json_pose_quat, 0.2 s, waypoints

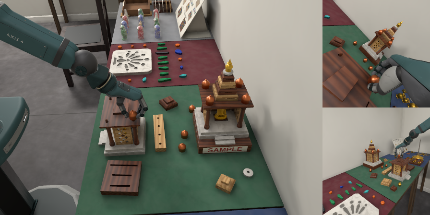R 583 12 177, 0 -4 -100, 100 5 0, 21, tips 15 29 125, 23 65 125, 6 65 125. Base. Camera 685 -630 766, -1 75 -66, 100 -2 -4
{"arm": {"position": [0.583, 0.012, 0.177], "rotation": [0.013, 0.690, 0.724, -0.014], "gripper": 0.021, "thumb": [0.015, 0.029, 0.125], "index": [0.023, 0.065, 0.125], "middle": [0.006, 0.065, 0.125]}, "base": [0.000, 0.000, 0.000]}

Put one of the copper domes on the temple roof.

{"arm": {"position": [0.583, 0.012, 0.167], "gripper": 0.006, "thumb": [0.014, 0.036, 0.123], "index": [0.024, 0.063, 0.125], "middle": [0.006, 0.060, 0.123]}}
